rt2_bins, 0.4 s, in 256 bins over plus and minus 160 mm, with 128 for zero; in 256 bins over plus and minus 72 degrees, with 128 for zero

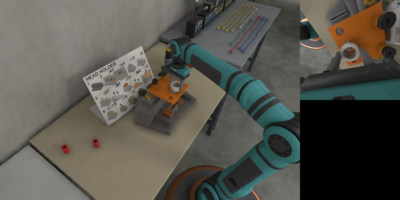R 509 72 221, 0 1 -100, 91 41 1, 56. Base. Camera -211 488 949, 65 -24 -72, -35 -94 1

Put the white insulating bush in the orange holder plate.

0 128 129 115 127 128 128 147 128 128 128
